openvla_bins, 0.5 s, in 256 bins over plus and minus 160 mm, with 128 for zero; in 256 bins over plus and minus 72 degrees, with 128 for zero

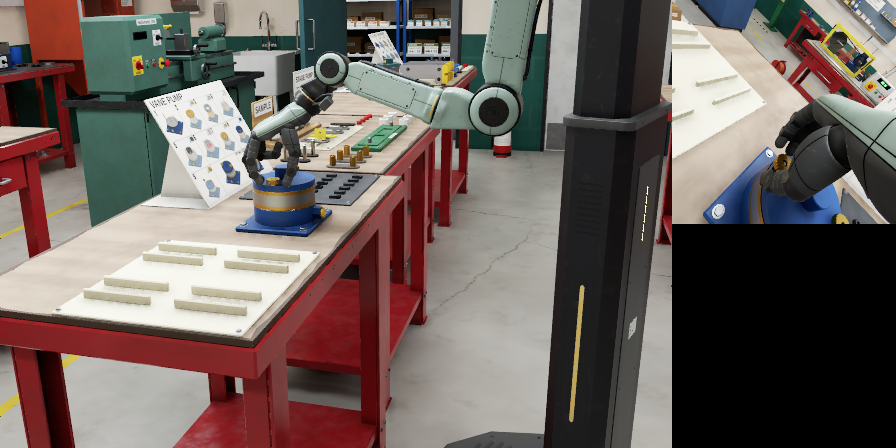R -135 -100 1563, -3 95 30, -100 -4 1, 39, tips 28 27 149, 31 84 150, 9 85 150, -13 49 80. Base. Camera 490, -2 -95 -30

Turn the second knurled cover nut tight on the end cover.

129 128 129 127 87 114 80 125 128 128 128 128 128 128 128 128 128 128 128 128 128 128
